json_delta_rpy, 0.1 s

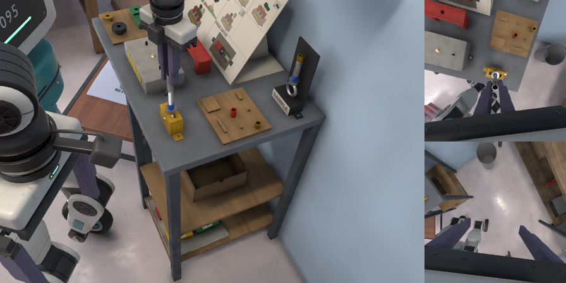R 377 -285 334, 0 0 -100, 0 -100 0, 128. L 347 213 176, 0 0 -100, 89 -45 0, 16. Base. Camera 599 -476 831, -12 62 -77, 96 26 6

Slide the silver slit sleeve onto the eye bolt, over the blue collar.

{"left": {"position": {"x": 0.3, "y": 0.3, "z": -3.7}, "grip": 0.10}}
